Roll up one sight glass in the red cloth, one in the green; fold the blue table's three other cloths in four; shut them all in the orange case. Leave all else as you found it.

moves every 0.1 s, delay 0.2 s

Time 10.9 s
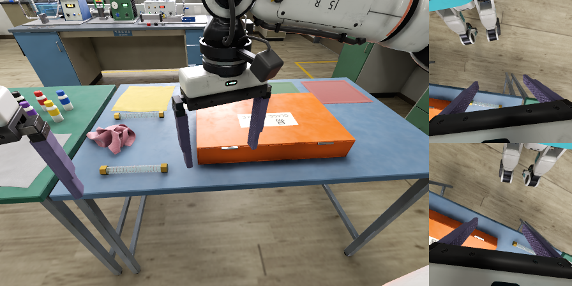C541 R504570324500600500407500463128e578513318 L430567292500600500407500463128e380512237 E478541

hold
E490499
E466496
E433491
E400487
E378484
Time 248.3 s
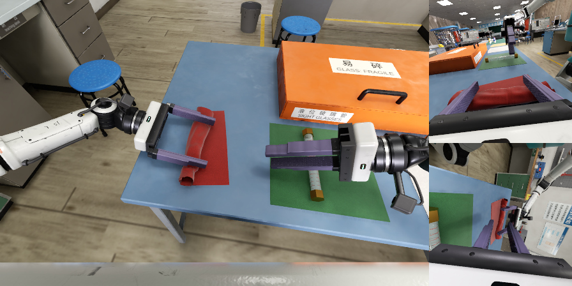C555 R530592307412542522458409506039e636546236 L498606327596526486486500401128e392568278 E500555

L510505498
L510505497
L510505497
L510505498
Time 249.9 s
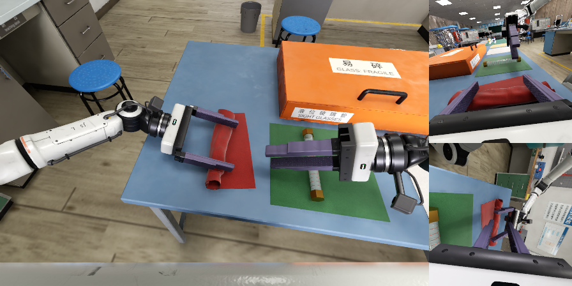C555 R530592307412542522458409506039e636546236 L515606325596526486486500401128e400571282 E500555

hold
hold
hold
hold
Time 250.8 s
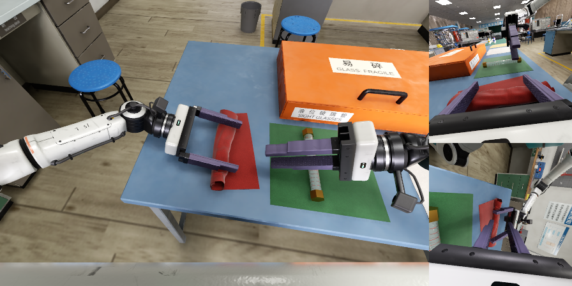C555 R530591307412543521457410506042e636547237 L516605324596526486486500401128e399570282 E500555

R497497504498498492500 L487481502493500500500
R496499505497498490500 L482481504489499500500
R495501507497498489503 L477482505486498500500
R494502508496498488500 L475482505484498500500
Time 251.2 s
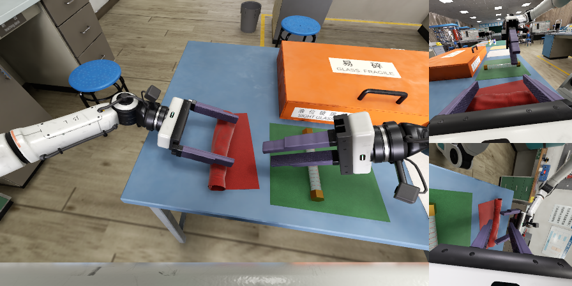C555 R529590308415550518450413507045e635549240 L513599325596525485486494401128e397567282 E500555

R494501508496498488500 L474482505483498500492
R494502507497498487500 L476485505483498500500
R493502507497499487500 L478487505483498500492
R492503507498499488500 L479489504483498500500
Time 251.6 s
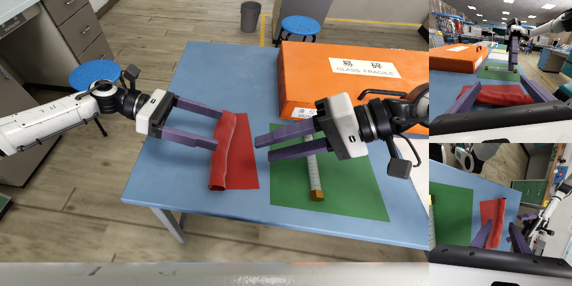C555 R526591311425565512436424510048e631555251 L502591327596522482489471405113e391562281 E500555

R491503506498499488503 L481491503483498500492
R490502505498500487500 L482492504484498500500
R490502505499501487504 L483493504484498500492
R490502505499500488500 L483493504483498500500
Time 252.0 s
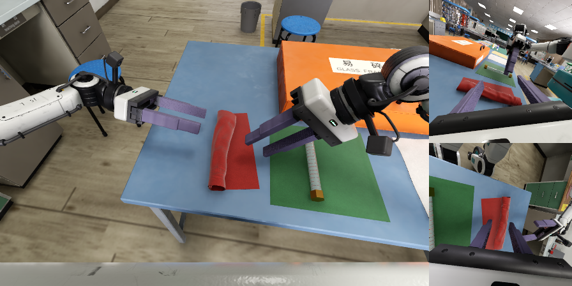C555 R523592314438578508423438511048e623558266 L493586329597517481492447415097e388559280 E500555

R490502505498500488500 L483493503483498500492e495492499
R490502505498500488500 L483493503483498501500
R491502505498500487500 L483493504483498501492
R490502505498500487500 L483493504483498500500
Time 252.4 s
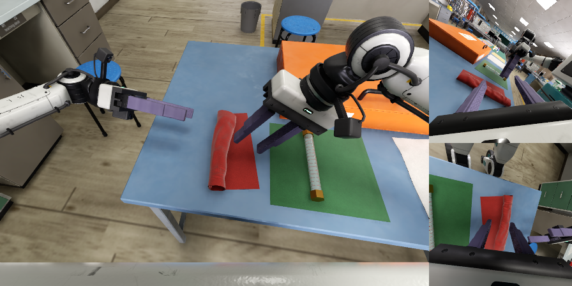C555 R518592316454589506412454513052e612557280 L485583330597512480495428431081e386557279 E500555

R489503505499500487500 L483494504484498500492
R489505504498500486500 L484495504484498500500
R488507504498500485500 L486495503484498500495
R486508504498499484500e461480522 L486497503484498500500
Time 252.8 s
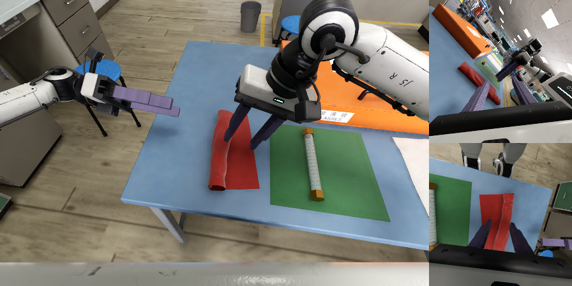C555 R514593319473596504405472514052e599553292 L478579332598508480498412452065e385555278 E500555

R486508503498499483500e459475520 L485497503484498500496
R487507504498500483500e456473517 L485497504484498501500
R487508504498500484500e457477512 L486497504485498501500
R488506503498500486500e459479508 L488498503486498500500
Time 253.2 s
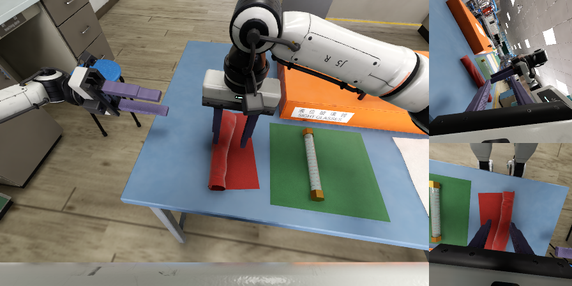C555 R508597320497600500401497514052e582545302 L471578334598504482499403475056e383554277 E500555

R490505503499500488500e463480505 L490498502488498500500
R493503502499500492500e475484502 L493499502492499500500
R496502501499500495500e485492500 L496498502495499500500
R498501501500500498500e493495500
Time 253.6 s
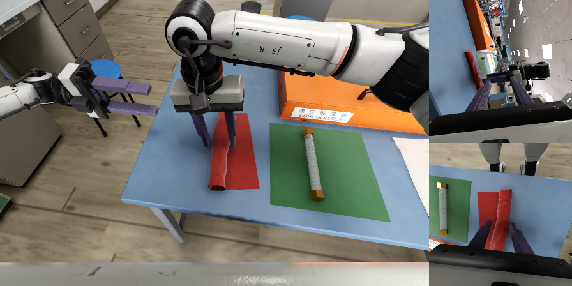C555 R503599322519598497403520514052e563535306 L466576335599501485500400496056e382553276 E500555

Re498499500
hold
hold
R500502500
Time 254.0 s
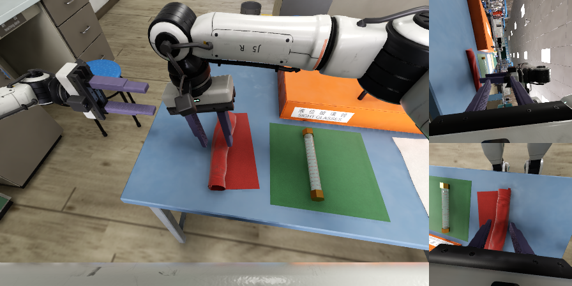C555 R502600322524597496404524514052e559533306 L465577335599500485500400500056e382553276 E500555

R501504500e500495501
R501507500e501494500
R502509501e501497501
R502512500 L499500500
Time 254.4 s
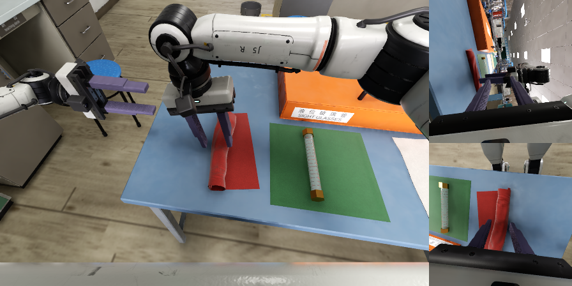C555 R502601322524597496404524514052e559533306 L465576335599500485500400500056e382553276 E500555

R503514501500500500492
R503514500500500499500
R503512500500501498500
R501509501500500496500
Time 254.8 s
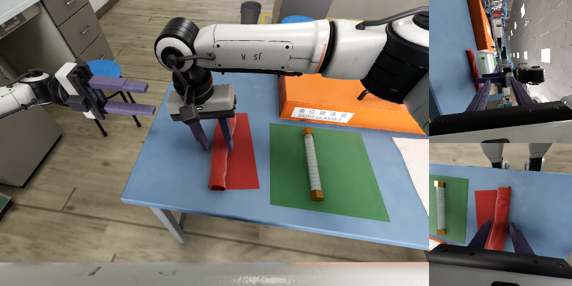C555 R503606322524597496404524514052e559533306 L464576335599500485500400500056e382553276 E500555

R501506501500500495492
R501503500499500496491
R501502500499500497500
R500501500500500498500
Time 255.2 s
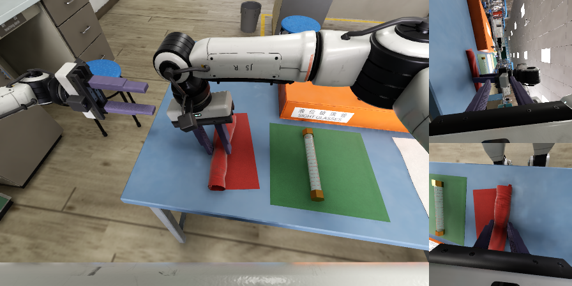C555 R504610323530595496406530514035e556535305 L464576335599500485500400500056e382553276 E500555

hold
hold
hold
hold
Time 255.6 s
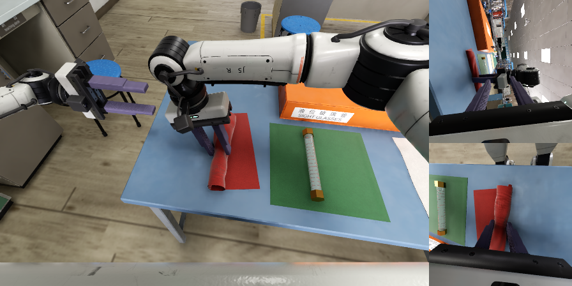C555 R504610323532595495406532514035e554535305 L464576335599500485500400500056e382553276 E500555

R500500500500500500492
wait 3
R500500500500500500492
hold
hold
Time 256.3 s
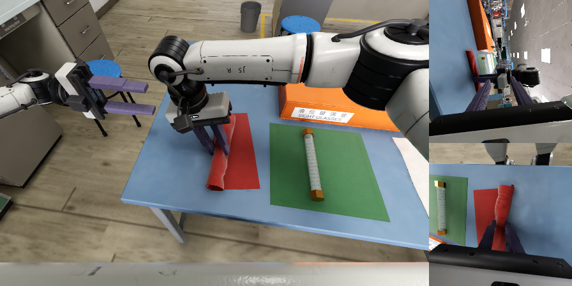C555 R504610323532595495406532514027e554535305 L464576335599500485500400500056e382553276 E500555

hold
R500500500500500500492
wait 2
R500499500500500502500
R499499500501500504500
R499498500501500508500
R498497500501500512500
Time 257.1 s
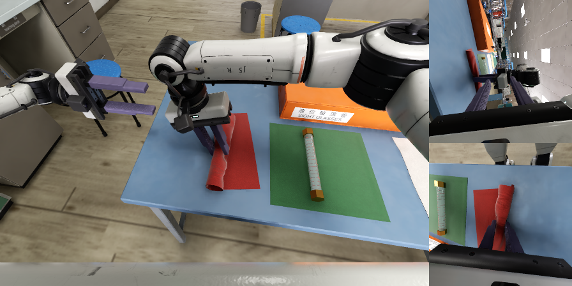C555 R504610323531595495406531514025e555535305 L464576335599500485500400500056e382553276 E500555

R497496500502500515500
R497496500502500516500
R497495501502500517500
R497494501502500518500
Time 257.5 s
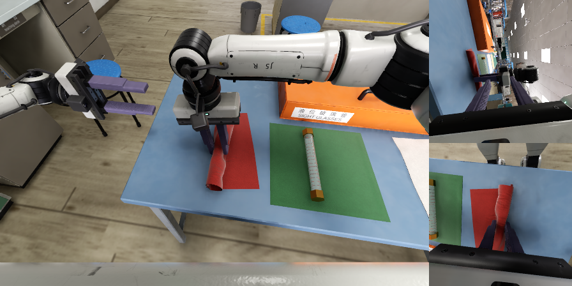C555 R503609323515599498402515514025e566536305 L464576335599500485500400500056e382553276 E500555

R496494500502500518500
R496496500502500517500
R496497501502500517500
R496497501503500518500
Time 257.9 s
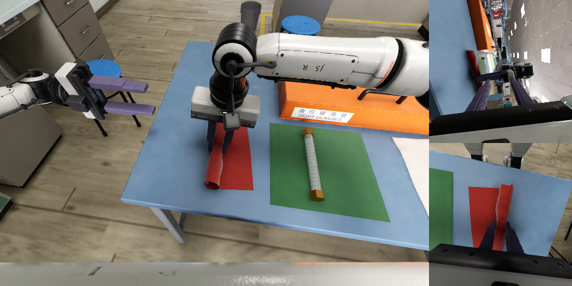C555 R502607323485599502402485514025e586540301 L464576335599500485500400500056e382553276 E500555

R496496500503500518500
R497496500502500517500
R496496501502500517500
R496497500503500518500
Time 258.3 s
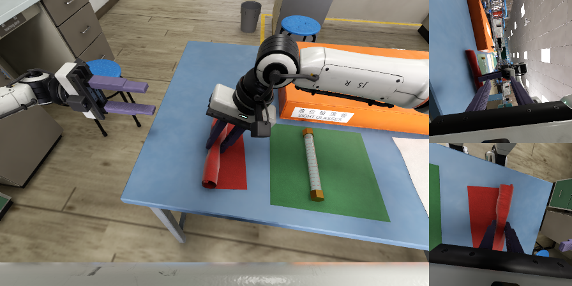C555 R500606323462592505409462513025e597545295 L464576335599500485500400500056e382553276 E500555

R497496500503500518500
R497495500502500517500
R497494500502500517500
R497493500503500518500
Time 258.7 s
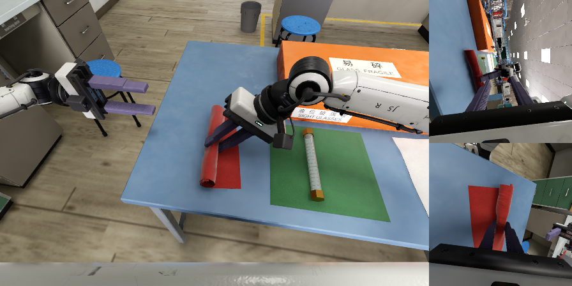C555 R499604323439579509422439511025e608552286 L464576335599500485500400500056e382553276 E500555

R498492500503500518500
R498491501503500518500
R498490501502500517500
R498489500502500517500
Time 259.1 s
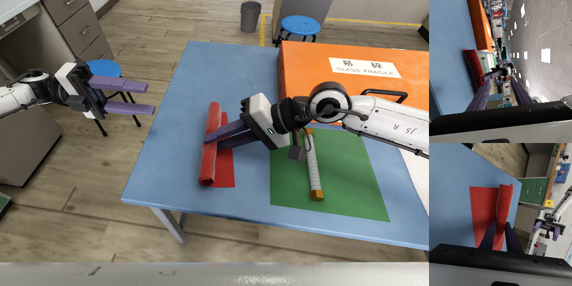C555 R497601323421560511441420509025e615558277 L464576335599500485500400500056e382553276 E500555

R498488500503500518500
R499487501503500518500
R499484500503500518500
R499482500503500518500
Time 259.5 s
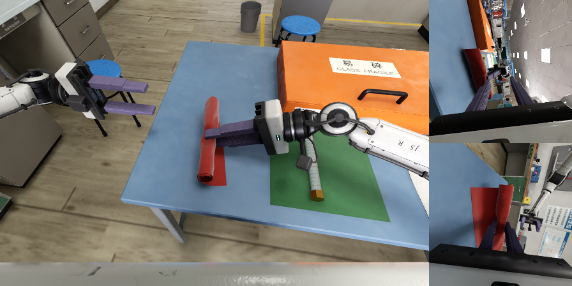C555 R497597324408537513464407506025e617567268 L464576335599500485500400500056e382553276 E500555

R499480499503500518500e484536476
R500477499503500518500e472547470
R502476499503501518500e459553467
R503476501503501517500e449549468
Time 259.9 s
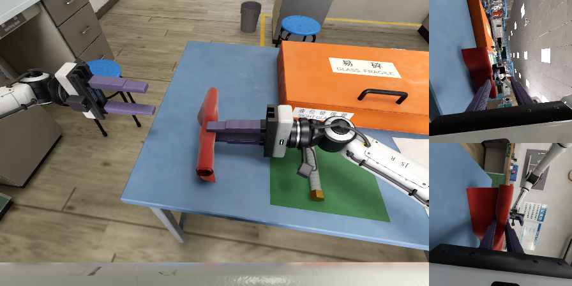C555 R496589324401510514490401502025e613580259 L464576335599500485500400500056e382553276 E500555

R504478501502501516500e448538475
R503480501502501514500e453527482
R502486500502501510500e465517489
R501491500501500506500e478509495
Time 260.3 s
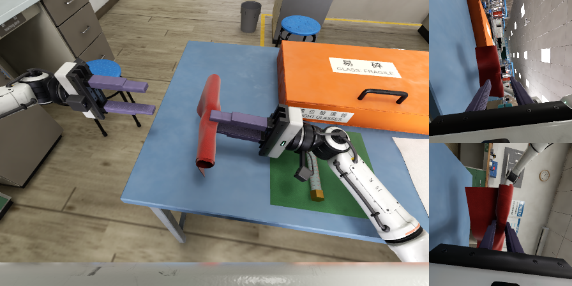C555 R498578323403482514518402498025e589603244 L464576335599500485500400500056e382553276 E500555

R501495500e489504498
hold
hold
hold
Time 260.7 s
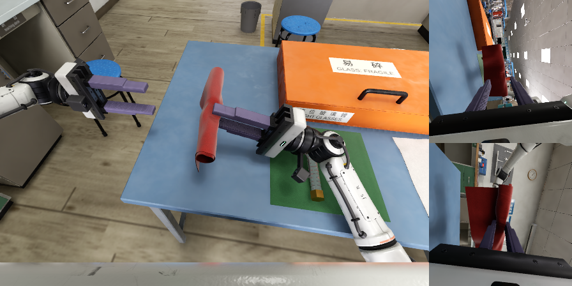C555 R498575324404474514525403497025e583605243 L464576335599500485500400500056e382553276 E500555

hold
hold
hold
hold
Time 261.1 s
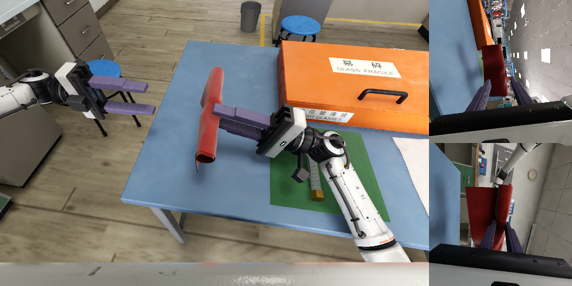C555 R498575323404475514525403497025e583605242 L464576335599500485500400500056e382553276 E500555

hold
hold
hold
hold
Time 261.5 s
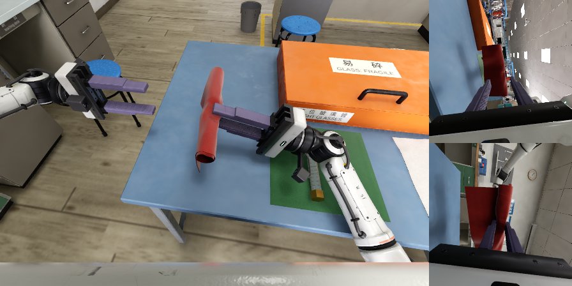C555 R498575323404475514525403497025e583605243 L464576335599500485500400500056e382553276 E500555

hold
hold
hold
hold
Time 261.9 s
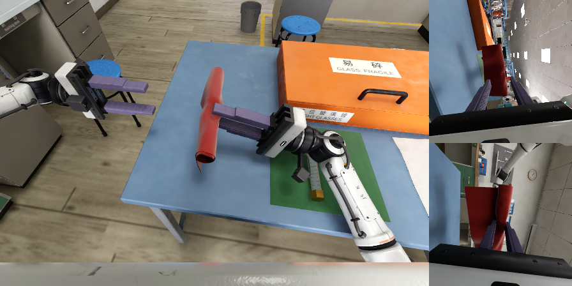C555 R498575323404475514525403497025e583605243 L464576335599500485500400500056e382553276 E500555

hold
hold
L503500500
L506500499500500499496
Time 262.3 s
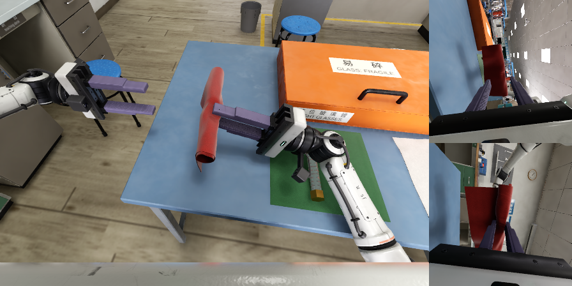C555 R498575324404475514525403497025e583605243 L464576335599500485500400500056e382553276 E500555

L511500498500500497500
L515501498500500496494
L519501497499500496500
L521500497499500496500
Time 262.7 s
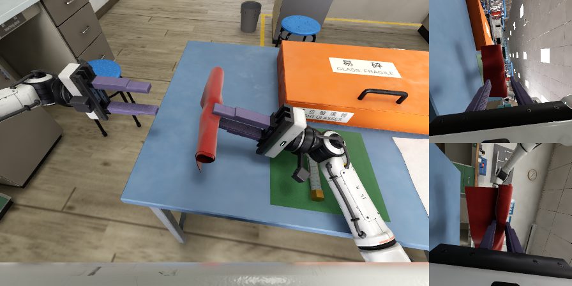C555 R498575324404475514525403497025e583605243 L468577335599497485497400500054e383554276 E500555

L522501497499500495500
L522501498499500495496
L522501497500500495500
L522501497500500496500
